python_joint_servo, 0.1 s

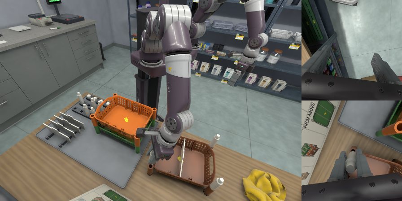R joints 32 50 12 84 -31 37 -65, 413 -495 165, -16 -27 -95, -85 53 0, 22. L joints -5 18 26 102 0 34 5, 425 158 252, 0 0 -100, 0 100 0, 94. Torso joints 836. Base. Camera 567 -671 680, -52 51 -68, 67 74 5
right.servo_j([0.565, 0.877, 0.204, 1.471, -0.545, 0.654, -1.130])
right.gripper.move(0.022)
left.servo_j([-0.084, 0.309, 0.452, 1.784, -0.003, 0.596, 0.086])
left.gripper.move(0.094)
torso.move(0.836)
base.move(0.000, 0.000, 0.000)

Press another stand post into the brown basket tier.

right.servo_j([0.558, 0.904, 0.211, 1.453, -0.550, 0.637, -1.116])
right.gripper.move(0.000)
left.servo_j([-0.083, 0.309, 0.452, 1.785, -0.002, 0.596, 0.085])
